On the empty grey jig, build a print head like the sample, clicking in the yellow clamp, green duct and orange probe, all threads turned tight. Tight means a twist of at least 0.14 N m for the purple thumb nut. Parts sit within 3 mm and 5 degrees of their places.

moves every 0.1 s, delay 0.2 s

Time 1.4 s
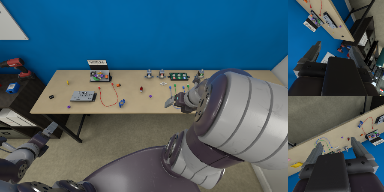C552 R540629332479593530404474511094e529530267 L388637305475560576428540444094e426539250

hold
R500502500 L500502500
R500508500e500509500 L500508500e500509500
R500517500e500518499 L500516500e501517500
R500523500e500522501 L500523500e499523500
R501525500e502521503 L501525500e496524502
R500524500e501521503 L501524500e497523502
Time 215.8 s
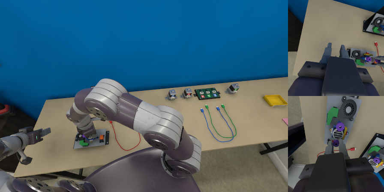C552 R432671314500600499479501598021e477564297 L372654313496577563599496511029e413555257

R501499500500552500500
R501499500500551500500
R501499500500552500500
R501499500500552499500
R501499500500552499500
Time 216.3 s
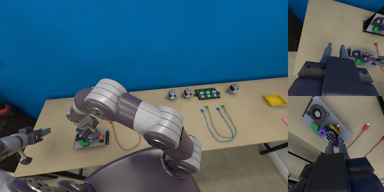C552 R432671314500600500562500578021e477564297 L372654313496577563599496511029e413555258

R501499500500552500500
R501499500501552500500
R502499500501548500500
R502499500500529500500
R502499500500511500500
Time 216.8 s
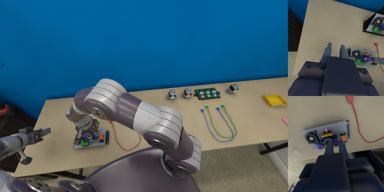C552 R432671314500600500600500492021e477564297 L372654313496577563599496511029e413555258

hold
hold
R502499499500499500490
R502499499500499500490
R502499499500500500490
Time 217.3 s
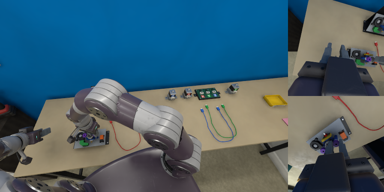C552 R432671314500600499597500474021e477564297 L372654313496577563599496511029e413555258

hold
R502499499500501500500
R502499499500506500500
R502499499500512500500
R502499499500515500500
R502499499500514500500
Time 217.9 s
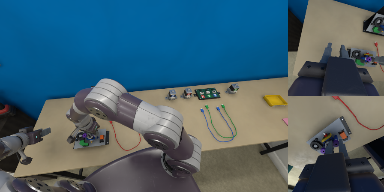C552 R432671314500600499595500469020e478564297 L372654313496577563599496511029e413555257

R502499499500509500500
hold
hold
R502499499500505500500
R502499499500508500500
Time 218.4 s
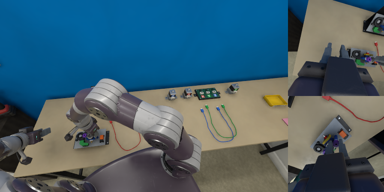C552 R432671314500600499589500454020e478564297 L372654313496577563599496511029e413555257

R502499499500506500500
hold
hold
R502499499500501500510
R502499499500501500509
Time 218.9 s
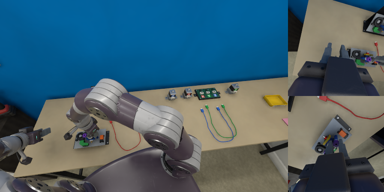C552 R432671314500600499585500447020e478564297 L372654313496577563599496511029e413555257

R501497500
R501490500
R503481502
R518475510502501500500
R536474520505501501500
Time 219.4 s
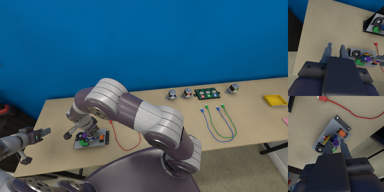C552 R432668314500600499585500447029e479561297 L372654313496577563599496511029e413555258

R549479528507502502500
R556487532510503502500
R558493534511504500500
R559495535512504498500
R559496535513504497500
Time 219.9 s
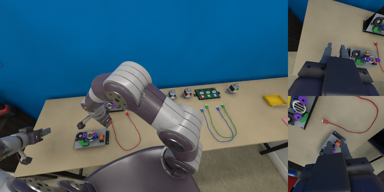C552 R454658327496599512582510444029e497548298 L372654313496577563599496511029e412555258

R560496534513505496500
R561496534512505493500
R562497535511505491500
R562497534511505490500
R562496534510505489500
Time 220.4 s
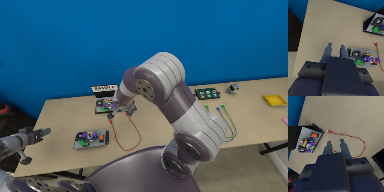C552 R486656346505595532579516441029e512546299 L372654313496577563599496511029e412556258

R562496533509506487500
R563496533507507486500
R563495532506507485500
R562495531505506485500
R557495528503505487500
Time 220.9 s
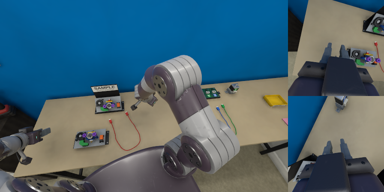C552 R522655366531585544575507434029e521550304 L372654313496577563599496511029e412556258

R549496523500505490500
R535496516500504493500
R521497510500502495500
R510498504
hold
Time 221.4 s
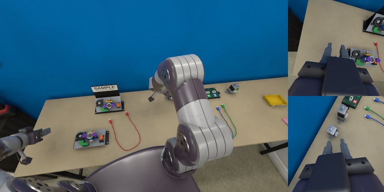C552 R544653377547578541570496429029e526554311 L372654313496577563599496511029e412555257

R501499499
hold
hold
hold
hold
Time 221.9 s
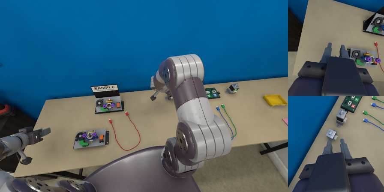C552 R545653378547578542570496429029e526554312 L372654313496577563599496511029e412556257

hold
hold
hold
hold
hold
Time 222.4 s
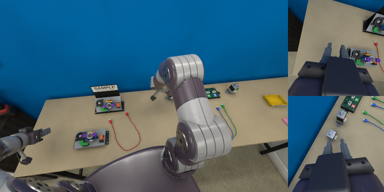C552 R545653378547578542570496429029e526554312 L372654313496577563599496511029e412556257

done
